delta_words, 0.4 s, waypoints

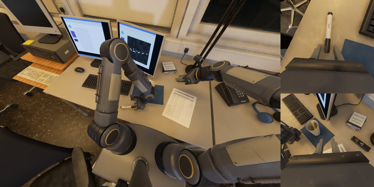R 250 459 401, -44 75 50, 75 0 66, 25. L -39 698 309, -44 90 -2, -4 0 100, 42. Camera 716, 0 85 53, 100 0 0

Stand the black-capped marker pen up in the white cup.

R right 0 tipaway 0 L right 0 tipaway 0 close 40
